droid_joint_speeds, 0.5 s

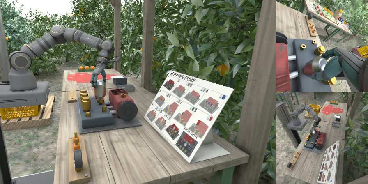R joints -16 51 -54 76 11 83 113, 465 -201 176, 10 5 -99, -82 -57 -11, 50, tips 13 8 105, 20 70 105, 5 70 105. Torso joints 589. Base. Camera 310 -1190 412, 35 90 -27, 94 -35 3

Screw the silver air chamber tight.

[0.42, 0.23, 0.04, -0.51, 0.60, 0.62, 1.21, 0.57, 0.000, 0.000, 0.000, 0.000, 0.000, 0.000, 0.000, 0.000, 0.000, 0.000, 0.000, 0.000, 0.000]
